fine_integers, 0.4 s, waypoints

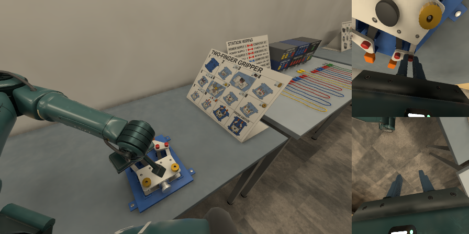R 369 -350 199, 0 0 -100, 94 34 0, 44. L 332 232 70, 23 40 -89, -86 51 0, 14. Base. Head 15 40. Camera 111 21 481, 74 19 -64, 25 -97 0
36888,-35035,19889,-17996,-25743,42,4421,33196,23230,6980,-13393,23548,3290,1382,0,0,0,2549,7011

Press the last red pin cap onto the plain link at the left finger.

36972,-35003,19879,-17993,-25738,57,4421,33218,23224,7062,-13393,23562,3321,2882,11,-25,2,2537,7011
